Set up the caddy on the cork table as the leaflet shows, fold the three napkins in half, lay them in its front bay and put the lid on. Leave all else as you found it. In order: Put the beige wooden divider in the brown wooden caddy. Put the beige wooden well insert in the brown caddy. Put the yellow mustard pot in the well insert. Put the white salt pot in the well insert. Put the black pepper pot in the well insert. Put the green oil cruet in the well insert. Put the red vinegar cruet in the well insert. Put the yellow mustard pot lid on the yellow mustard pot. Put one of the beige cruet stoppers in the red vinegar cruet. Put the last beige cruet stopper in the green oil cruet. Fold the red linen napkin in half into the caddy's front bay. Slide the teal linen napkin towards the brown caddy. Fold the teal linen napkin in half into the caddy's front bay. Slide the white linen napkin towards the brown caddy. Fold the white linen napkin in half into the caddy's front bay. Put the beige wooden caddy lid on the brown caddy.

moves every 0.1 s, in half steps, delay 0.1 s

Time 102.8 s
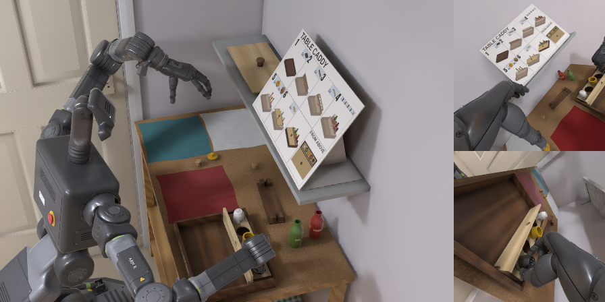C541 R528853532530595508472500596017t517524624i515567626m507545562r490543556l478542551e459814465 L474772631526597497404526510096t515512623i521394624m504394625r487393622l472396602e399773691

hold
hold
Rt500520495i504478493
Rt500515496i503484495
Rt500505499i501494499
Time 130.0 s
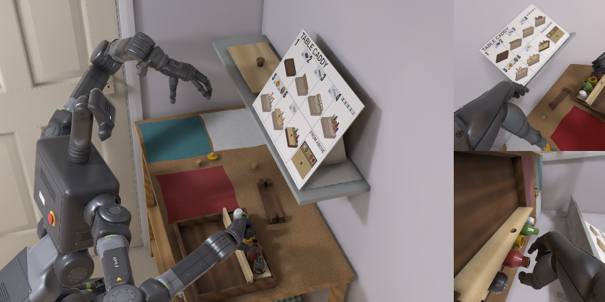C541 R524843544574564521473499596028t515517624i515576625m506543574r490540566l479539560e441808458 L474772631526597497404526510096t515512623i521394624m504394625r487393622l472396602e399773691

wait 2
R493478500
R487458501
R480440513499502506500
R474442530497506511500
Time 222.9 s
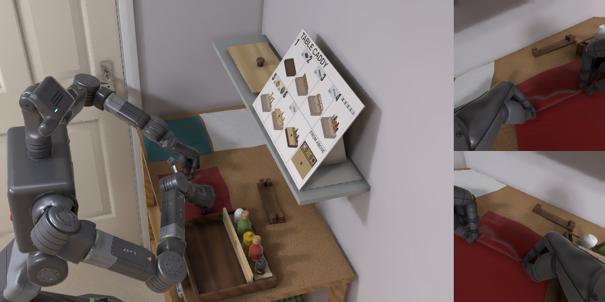C541 R482867608491595530596500528000t516537624i517550625m506545563r490543556l478542551e460835508 L472866643510595470404501472000t513461626i518455623m506456568r490460560l479460555e376806689

R502502499 Lm500500497r500499497l500499498
R502498499 L500502504m500500497l500499498
R502494499 L500498504r500499498
R502488499 L502492503i508535474m500499498l500499499
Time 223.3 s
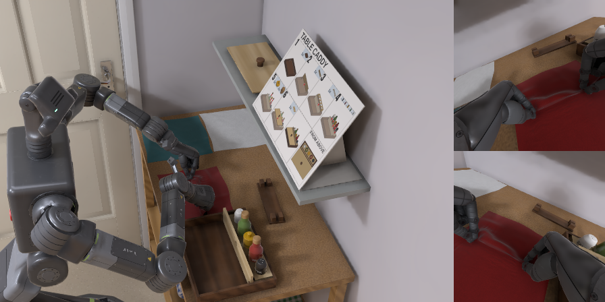C541 R482867608491595529596501528000t516537624i517550625m506545563r490543556l478542551e460835508 L472866643510595471404501472000t511460626i518455623m506456564r490459557l478459552e376806689

R499482498t504533483i508465478 L500484500t512458476r500499499l500499499
R498478497t502526489i506472485m500501499r500501499l500501499 L498478497t512468481i505523482r500498499
R498476497t501518493i504479490 L498476497t512470482
R499474498i504480491 L498474497
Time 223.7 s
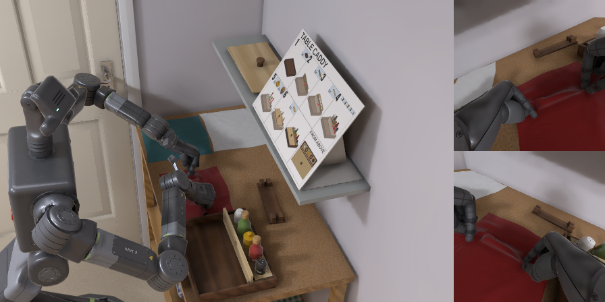C541 R482865608491595529596501528000t516537624i517550625m506545562r490543556l478542551e461834508 L472864643510595471404501472000t508446620i520466618m506453563r490458556l478458551e376805689

R497474499l500499500 L499472498
R499474498 L499472498t507511504i497484507m500502503r500501502l501501502
R499474498m500499501 L499474498t507512503i498483507m500503506r500502505l501502505
R499474498 L499476498i498485506m500502508r500503507l501502506
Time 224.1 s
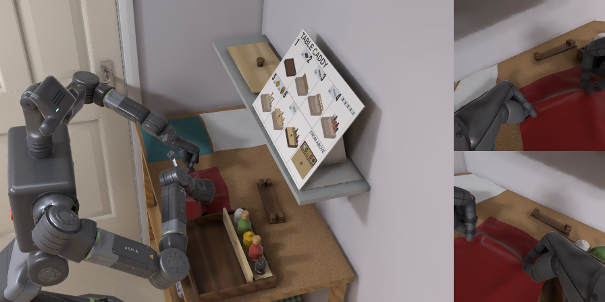C541 R482860608491595529596500528000t516537624i517550625m506546562r490543555l477542550e462832509 L472859643510595471404501472000t508450622i519460622m506455564r490457557l478459552e376803690

R499480498 L499482498t506508502i499489504m500501507r500502506l501501505
Rl501500501 L499488498t506506502i500491503m500500505r500501504l500501503
Rr500500501 Lt506505502
Lt505504502l500500501
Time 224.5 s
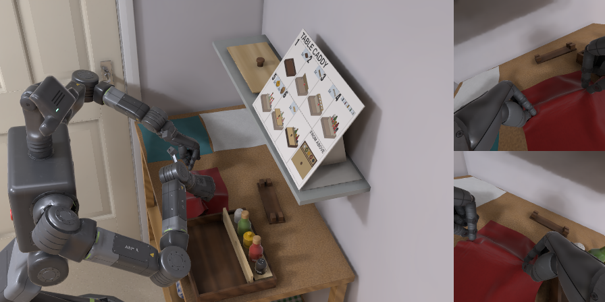C541 R482857608491595529596501528000t516537624i517550625m506545563r490543555l478542551e463831510 L472856643510595471404501472000t508452621i519459622m506456572r490460564l479461558e376802690

Lt505502501i501493503m500500498r500499499l500499499
R498498497 Lm500500497r500500498
Lt504506502i501491504m500500498r500500499
Lt504516503i500483505m500500501r500500501l501501501
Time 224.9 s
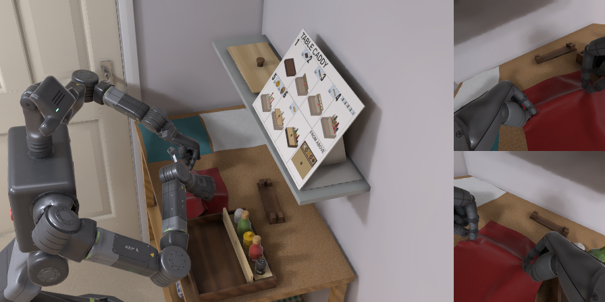C541 R482857608491595529596501528000t516537624i517550625m506545563r490543556l478542551e463831509 L472856643510595471404501472000t509452620i520456623m506456570r490460563l478460557e376802690

Lt503522502i499477504m500500504r500500502l500500502
R499498498 Lt503520502i499479503
Li498489500r500500502l500500501
Lt501504500
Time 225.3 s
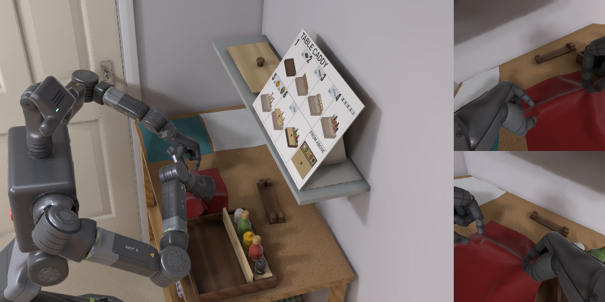C541 R482857608491595529596501528000t516537624i517550625m506545563r490543556l478542551e463831509 L472856643510595471404501472013t512473623i519434627m506456574r490460565l478460559e375802690

Lt501501500
Lt501500501i498500499
L499500498t501499501
L499502498t501499501
L499504498i499500500
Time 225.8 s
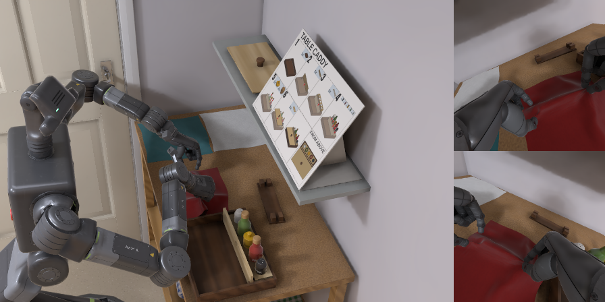C541 R482857608491595529596501528000t516537624i517550625m506545563r490543556l478542551e463831510 L472856644510595471404501472015t513474624i516432626m506456574r490460566l478461559e376802690

L499504498t501500500
L498504501
L498504501
L498506501i499500500
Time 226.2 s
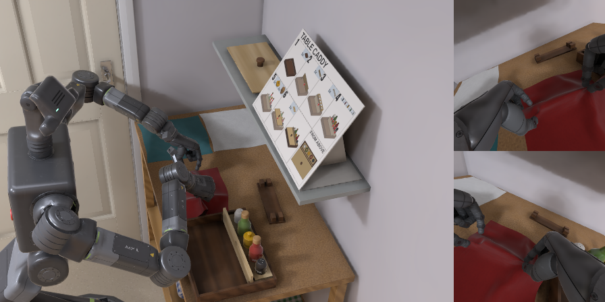C541 R482857608491595529596501528000t516537624i517550625m506545563r490543556l478542551e463831510 L472858644510595471404501472015t514474624i516432626m506456574r490460566l478461559e375803690

L497508499
L498510501498500501500
L498512501
L498514504
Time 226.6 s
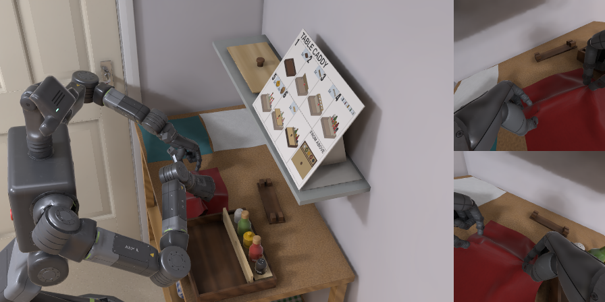C541 R482857608491595529596501528000t516537624i517550625m506545563r490543556l478542551e463831510 L472860644509595470404501472015t514474624i515432626m506456574r490460566l478461559e375803690

L497514502
L497512502t501499501
L498512501
L498512501i500501499
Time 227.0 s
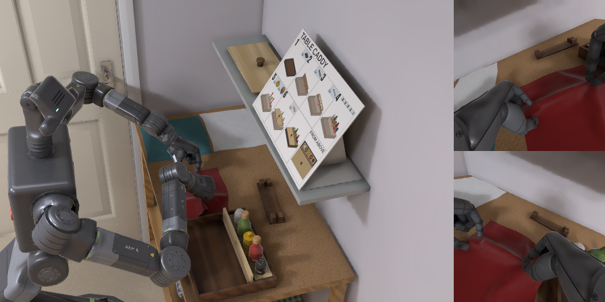C541 R482857608491595529596501528000t516537624i517550625m506545563r490543556l478542551e463831510 L472863645509595470404500472015t515474624i515432626m506456574r490460566l478461559e375804689

L498512501
L498510501
L498508501
L500504500
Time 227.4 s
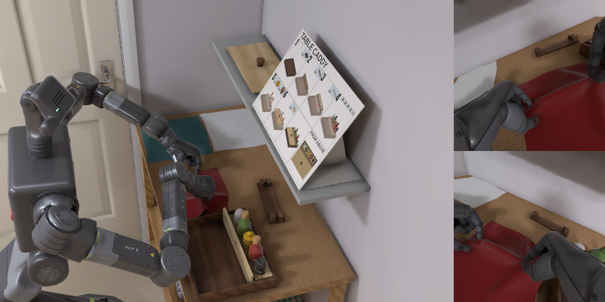C541 R482857608491595529596501528000t516537624i517550625m506545563r490543556l478542551e463831510 L472865646509595470404500472013t515473625i515433625m506456574r490460566l478461559e375805689

L499502498
L499500498
hold
hold
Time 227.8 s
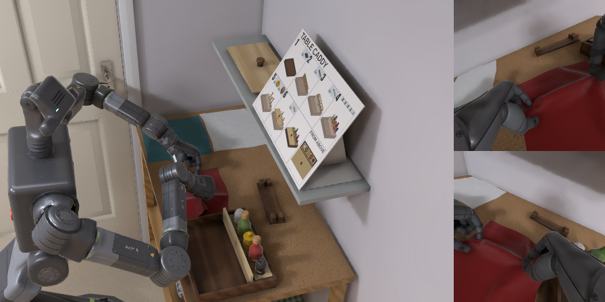C541 R482857608491595529596501528000t516537624i517550625m506545563r490543556l478542551e463831510 L472866646509595470404500472013t515473625i515433625m506456574r490460566l478461559e375805689

Lt500496499i500501500
L499500498t500494499i500504500
hold
Lt500496500i500504500
Lt500496500i500504500
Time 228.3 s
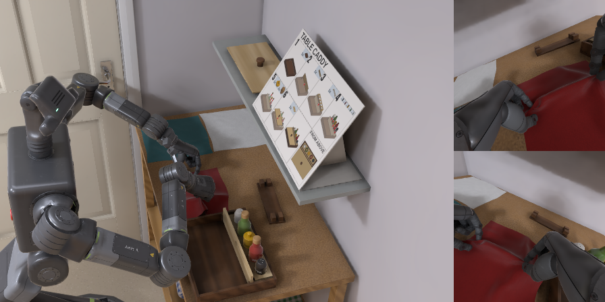C541 R482857608491595529596501528000t516537624i517550625m506545563r490543556l478542551e463831510 L472867646509595470404500472007t515468624i515437625m506456574r490460566l478461559e375805689

Li500504500
Lt500495500i501505500
Lt500494500i501505500
Li501505500
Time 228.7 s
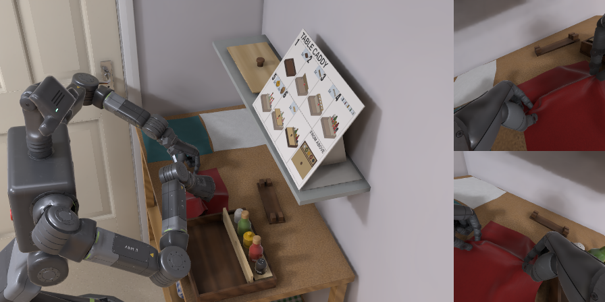C541 R482857608491595529596501528000t516537624i517550625m506545563r490543556l478542551e463831510 L472866646509595470404500472003t515467625i516442625m506456574r490460566l478461559e375805689

Lt500492499i500505500
Lt499492499i500505500
Lt499492499i500505499
Lt500492499i501506498
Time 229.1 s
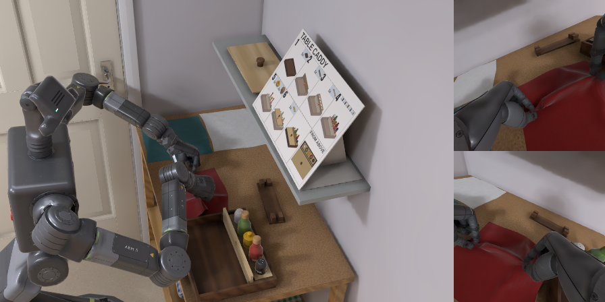C541 R482857608491595529596501528000t516537624i517550625m506545563r490543556l478542551e463831510 L472866646509595470404500472000t515462626i516447626m506456574r490460566l478461559e375805689

L499500498i501506498
Lt500490497i501508498m500500499r500500499
Lt501484494i503515495m500500497r500500497l500500498
Lt502478491i504520492l501500497
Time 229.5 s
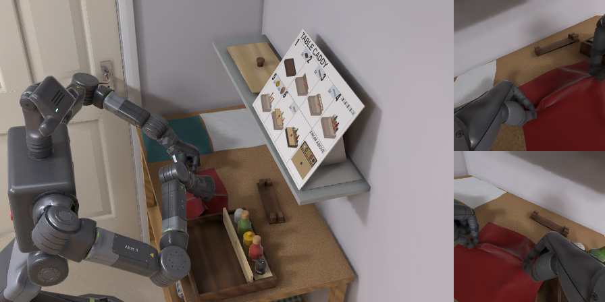C541 R482857608491595529596501528000t516537624i517550625m506545563r490543556l478542551e463831510 L472866646509595470404500472000t515462626i516447626m506456574r490460565l478461559e375805689

Lm500500497r500500497
Li503519492m500500497r500500497l501499498
Lm500500497l501500498
Lm500500497r500500497l500500498
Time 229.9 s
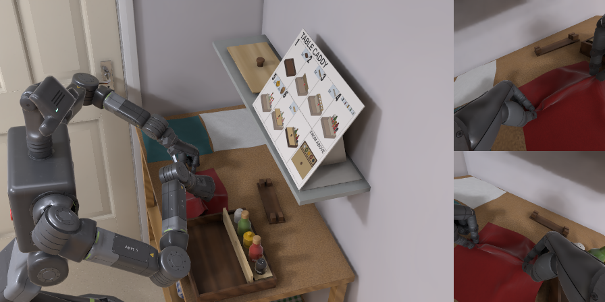C541 R482857608491595529596501528000t516537624i517550625m506545563r490543556l478542551e463831510 L472866646509595470404500472000t515462626i516448626m506456569r491460561l479460555e375805689

L499498498m500500497l500500498
L499492498m500500497r499500497l500500498
L499486498m500500497l500499498
L499478498t501480493i503517493m500500497r500499498l500499498
L499472498t501485495i502512496
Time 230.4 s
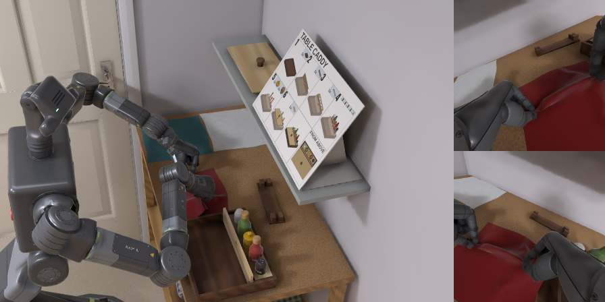C541 R482857608491595529596501528000t516537624i517550625m506545563r490543556l478542551e463831510 L472865646509595470404500472000t515462626i516448626m506456565r490460558l479460553e375805689

L499466498t500487496i501510497m500499498l500499499
R499496498 L499464498m500499499r499498499
R499494498 L499462498m500499500
R499484498 L499458498
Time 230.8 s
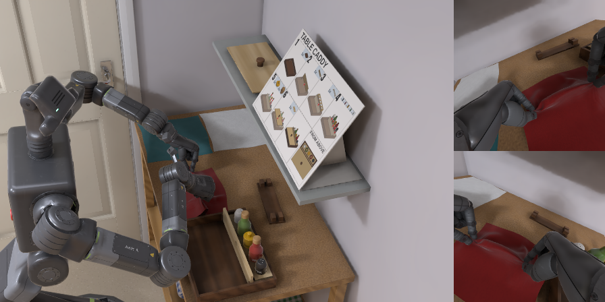C541 R482857608491595529596501528000t516537624i517550625m506545563r490543556l478542551e463831510 L472860646509595470404500472000t515463626i517448626m506455563r490458557l478459551e374803690

R499472498 L499456498501500502500
R501458497e513478506 L499456498
R501454497e514474508 L499454498
R501452497 L499452498
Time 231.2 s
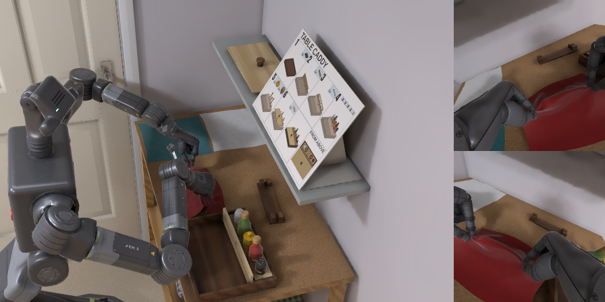C541 R482852608491595529596501528000t516537624i517550625m506545563r490543556l478542551e464829510 L472852646509595470404500472000t515463626i517448626m506455563r490457556l478458551e374801690

R499452498 L499450498
R499452498 L498452497
R500452500 L499452498
R500450500 L499452498
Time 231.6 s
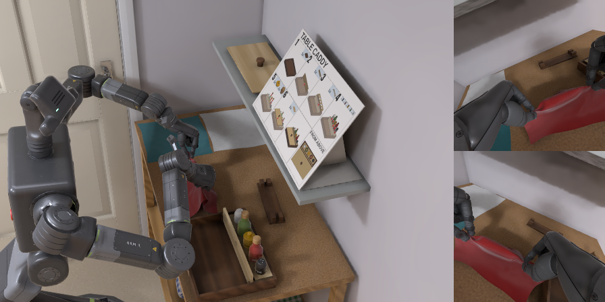C541 R482842608491595529596501528000t516537624i517550625m506545563r490543556l478542551e467823512 L471843646508595470404500472000t515463626i517448626m506455563r490457556l478458551e374797691

R501452497 L499452498
R501454497 L499454498
R501460497 L499458498
R499464498 L501464497
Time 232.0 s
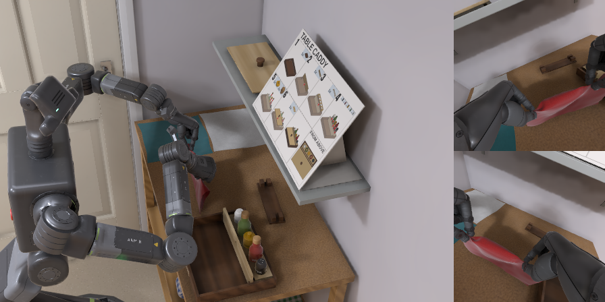C541 R483833608491595529596501528000t516537624i517550625m506545563r490543556l478542551e468819514 L472834646509595470404500472000t515463626i517448626m506455563r490457556l478458551e374795691

R501472497 L499470498
R499478498 L498478497e503488501
Re504490500
R498496497502500499500
